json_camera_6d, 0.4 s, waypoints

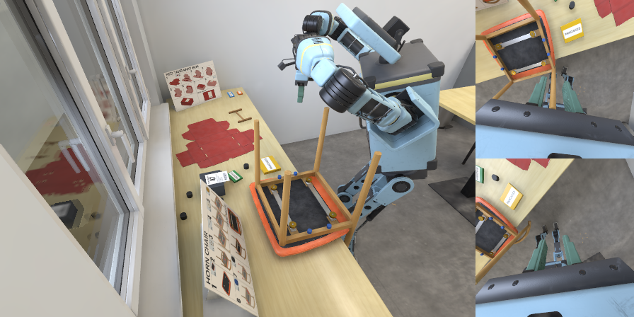R 359 -460 1307, 6 78 62, 30 -61 74, 32. L 262 -255 1063, 6 78 62, 28 -61 74, 32. Base. Camera 945, -6 -78 -62
{"right": {"position": [0.359, -0.460, 1.307], "rotation": [-0.951, -0.142, 0.276, 0.304, -0.605, 0.736], "gripper": 0.032}, "left": {"position": [0.262, -0.255, 1.063], "rotation": [-0.957, -0.130, 0.259, 0.283, -0.610, 0.740], "gripper": 0.032}, "base": [0.000, 0.000, 0.000]}

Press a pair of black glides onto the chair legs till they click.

{"right": {"position": [0.359, -0.460, 1.307], "rotation": [-0.951, -0.142, 0.276, 0.304, -0.605, 0.736], "gripper": 0.032}, "left": {"position": [0.255, -0.244, 1.076], "rotation": [-0.958, -0.137, 0.254, 0.283, -0.613, 0.738], "gripper": 0.050}, "base": [0.000, 0.000, 0.000]}
